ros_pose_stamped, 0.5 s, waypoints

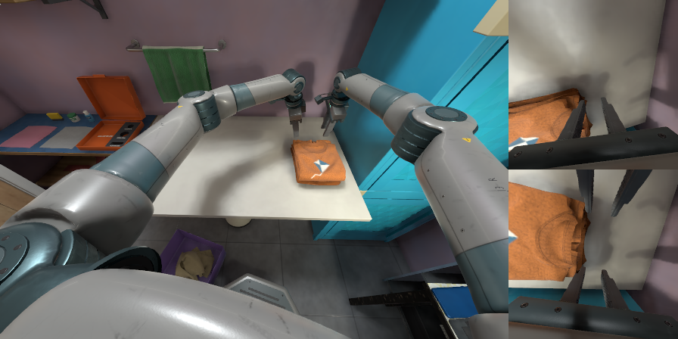R 870 -96 93, 22 0 -98, 93 30 21, 38. L 823 39 93, 26 -18 -95, 93 30 20, 38. Base. Head 18 50. Camera 131 24 601, 61 20 -77, 31 -95 0
right_pose: {position: {x: 0.8697, y: -0.0955, z: 0.0930}, orientation: {x: 0.590, y: 0.800, z: 0.065, w: 0.091}}
right_gripper: {position: 0.0378}
left_pose: {position: {x: 0.8229, y: 0.0390, z: 0.0935}, orientation: {x: 0.593, y: 0.789, z: 0.007, w: 0.162}}
left_gripper: {position: 0.0381}
base: {forward: 0.0000, left: 0.0000, turn_left: 0.000}
head: {pan: 0.312, tilt: 0.874}

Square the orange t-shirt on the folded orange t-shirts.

right_pose: {position: {x: 0.8521, y: -0.1097, z: 0.1041}, orientation: {x: 0.589, y: 0.805, z: 0.035, w: 0.066}}
left_pose: {position: {x: 0.8043, y: 0.0319, z: 0.1046}, orientation: {x: 0.591, y: 0.797, z: -0.007, w: 0.121}}
left_gripper: {position: 0.0351}
base: {forward: -0.0001, left: 0.0002, turn_left: 0.000}
